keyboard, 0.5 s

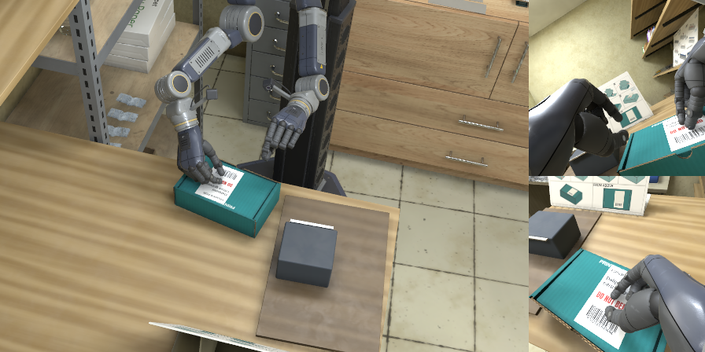R -33 1247 1123, 62 78 -8, -21 7 -98, 4, tips 15 32 124, 16 58 125, 7 44 74, -10 40 66, -21 39 59. L 77 1189 1147, -39 61 -69, 18 79 59, 5, tips 14 -32 124, 16 -61 125, 7 -44 74, -10 -40 66, -21 -39 60. Base. Camera 2174, 5 74 67, 100 -6 0

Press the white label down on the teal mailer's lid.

R> d9 r16 w18 z3 L> s1
